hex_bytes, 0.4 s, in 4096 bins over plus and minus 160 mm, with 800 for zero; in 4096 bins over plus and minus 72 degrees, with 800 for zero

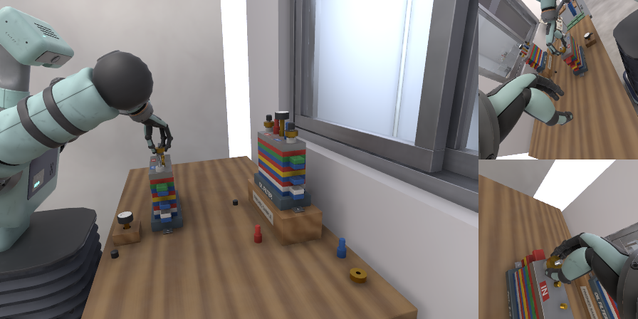R -248 202 835, 0 100 0, 59 0 81, 21, tips 13 22 104, 21 54 105, 5 56 106. L -363 139 1083, 0 100 0, -70 0 71, 34, tips 13 -16 104, 20 -62 105, 5 -63 105. Base. Camera 1180, -1 28 96, 100 5 0

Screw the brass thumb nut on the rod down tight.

7FD8087FE801808D1CEBD8008008008008008008008008007FE803801800800800927800800800800800800800800800800800800
